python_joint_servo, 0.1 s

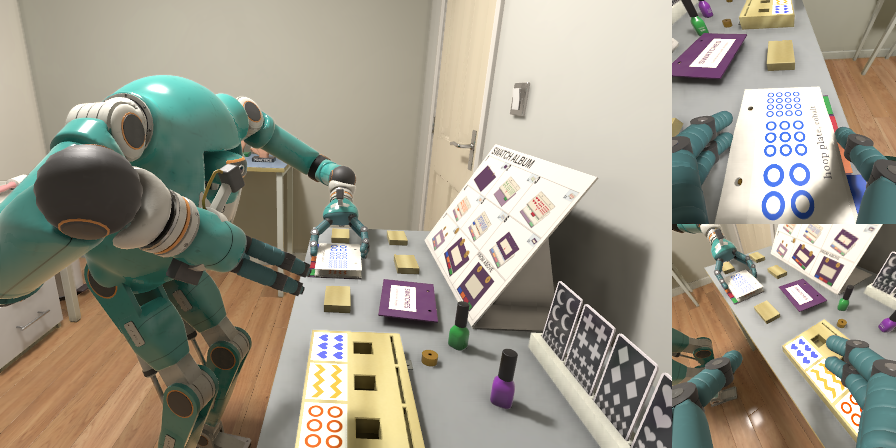R joints 29 62 32 87 -69 102 -150, 451 -421 177, 27 78 -57, 94 -33 -1, 83, tips 0 -51 145, 12 49 147, -12 49 147. L joints 52 55 -43 121 -107 44 -112, 433 11 36, 19 -80 -57, -98 -18 -8, 101, tips 0 60 145, 12 -58 147, -12 -59 146. Torso joints 420. Base. Camera 653 -847 388, -25 92 -31, 96 27 3
right.servo_j([0.498, 1.088, 0.555, 1.517, -1.213, 1.786, -2.614])
right.gripper.move(0.083)
right.move_thumb(0.000, -0.051, 0.145)
right.move_index(0.012, 0.049, 0.147)
right.move_middle(-0.012, 0.049, 0.147)
left.servo_j([0.904, 0.953, -0.749, 2.118, -1.872, 0.762, -1.947])
left.gripper.move(0.101)
left.move_thumb(0.000, 0.060, 0.145)
left.move_index(0.012, -0.058, 0.147)
left.move_middle(-0.012, -0.059, 0.146)
torso.move(0.420)
base.move(0.000, 0.000, 0.000)

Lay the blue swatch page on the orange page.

right.move_thumb(0.000, -0.051, 0.146)
left.servo_j([0.901, 0.951, -0.751, 2.115, -1.874, 0.759, -1.951])
left.gripper.move(0.100)
left.move_thumb(0.000, 0.059, 0.146)
left.move_middle(-0.012, -0.057, 0.146)
